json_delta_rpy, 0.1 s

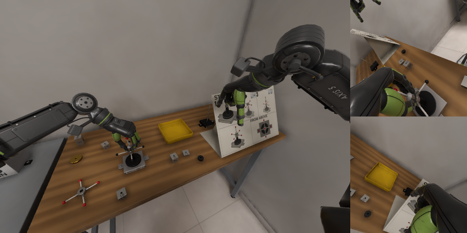R 394 -296 1125, 0 0 -100, 100 0 0, 72, tips 15 -12 123, 15 105 124, 6 44 74, -10 41 67, -22 39 59. L 483 67 964, 0 0 -100, 20 98 0, 10, tips 16 -35 124, 24 -59 125, 6 -61 125, -10 -40 63, -21 -39 57. Base. Camera 108 -24 1343, 80 -22 -56, -27 -96 0

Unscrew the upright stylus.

{"left": {"rotation": {"roll": 0.0, "pitch": 0.1, "yaw": 3.0}, "grip": 0.00, "thumb": {"thumb_x": 0.6, "thumb_y": -3.5, "thumb_z": -2.2}, "index": {"index_x": -0.4, "index_y": 1.7, "index_z": -0.6}, "middle": {"middle_x": 0.2, "middle_y": 1.7, "middle_z": -1.1}, "ring": {"ring_x": 0.0, "ring_y": 0.0, "ring_z": -1.3}}}
